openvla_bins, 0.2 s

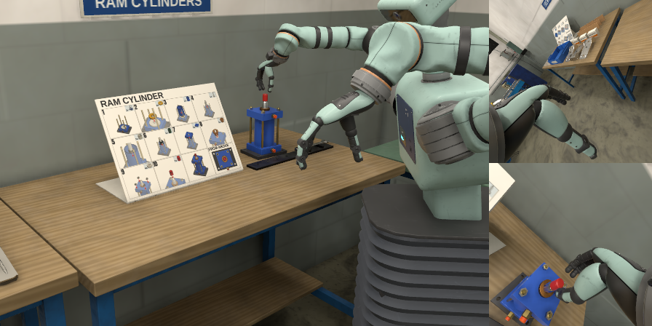R 71 -257 1774, -1 95 32, -59 -27 76, 31, tips 12 18 105, 18 61 105, 3 62 105. L 139 -7 836, -1 94 33, 96 -7 25, 81, tips 13 10 103, 18 -89 104, 3 -90 105. Base. Camera 576, 1 -94 -33

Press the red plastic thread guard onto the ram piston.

128 128 128 128 128 128 70 128 133 128 128 124 128 128 124 128 128 128 128 128 128 128 255 128 128 128 128 128 128 128 128 128 128 128 128
